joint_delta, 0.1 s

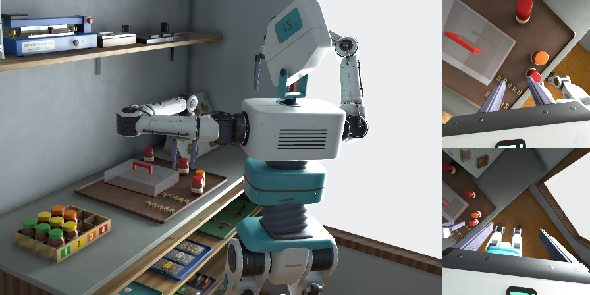R joints 148 8 -122 67 -32 99 -134, 436 -63 1278, 0 0 -100, 0 -100 0, 128. L joints 88 81 -83 134 93 -95 56, 312 321 980, 0 1 -100, 6 -100 -1, 62. Torso joints 392. Base. Camera -1414 636 1679, 91 -25 -33, -23 -97 8

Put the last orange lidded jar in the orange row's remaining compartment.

R499503499509499493502500 L502386488462488507575500 T504 B500500500
